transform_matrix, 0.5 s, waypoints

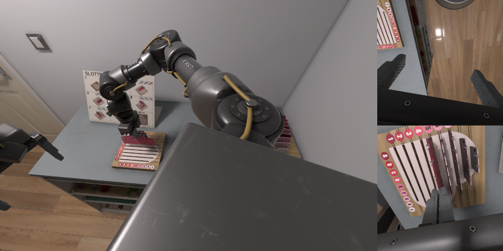R 508 -386 122, -4 -2 -100, 33 -95 0, 1. L 454 -56 394, 0 0 -100, 0 100 0, 110. Base. Head -66 49. Camera 83 -71 730, 27 -60 -75, -91 -41 0
right matrix: 0.944 0.327 -0.040 0.508 0.326 -0.945 -0.016 -0.386 -0.043 0.002 -0.999 0.122; gripper: 0.001
left matrix: -1.000 0.000 -0.001 0.454 0.000 1.000 0.001 -0.056 0.001 0.001 -1.000 0.394; gripper: 0.110
base: 0.000 0.000 0.000
head: -1.144 0.855

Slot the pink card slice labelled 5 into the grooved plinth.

right matrix: 0.945 0.325 -0.037 0.509 0.325 -0.946 -0.017 -0.387 -0.040 0.004 -0.999 0.104; gripper: 0.000
base: 0.000 0.000 -0.001
